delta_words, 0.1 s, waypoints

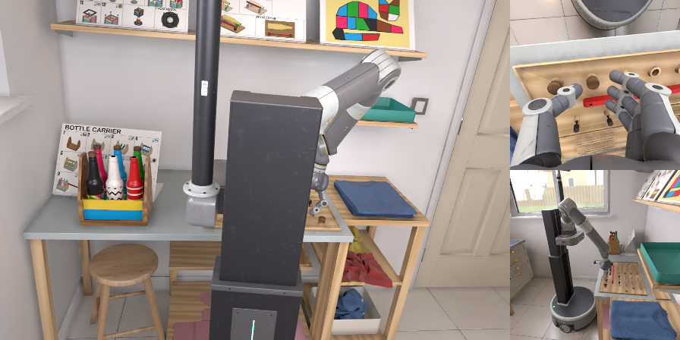R 260 742 1436, -15 99 1, -99 -15 2, 44, tips 0 -35 176, 30 33 178, 0 32 178, -30 33 178. Base. Camera 814, 3 38 92, 100 -9 0

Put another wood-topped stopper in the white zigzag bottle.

R right 1 down 1 away 1 tipaway 0 open 1t500501500i500500500m500500500r500500500 B500500500
